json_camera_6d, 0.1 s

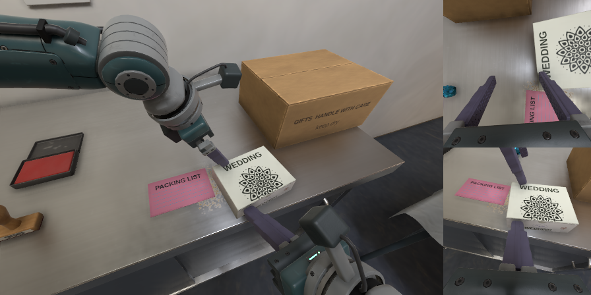R 53 116 307, -39 -13 91, 88 -34 32, 0. L -17 -6 377, 29 34 90, 46 78 -44, 80. Camera 333, 0 -68 -73
{"right": {"position": [0.053, 0.116, 0.307], "rotation": [-0.271, -0.930, -0.249, 0.882, -0.343, 0.323], "gripper": 0.000}, "left": {"position": [-0.017, -0.006, 0.377], "rotation": [0.843, -0.534, -0.068, 0.456, 0.775, -0.437], "gripper": 0.080}}

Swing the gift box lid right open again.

{"right": {"position": [0.053, 0.116, 0.307], "rotation": [-0.270, -0.930, -0.249, 0.882, -0.342, 0.323], "gripper": 0.000}, "left": {"position": [-0.017, 0.004, 0.379], "rotation": [0.843, -0.534, -0.068, 0.457, 0.775, -0.436], "gripper": 0.080}}
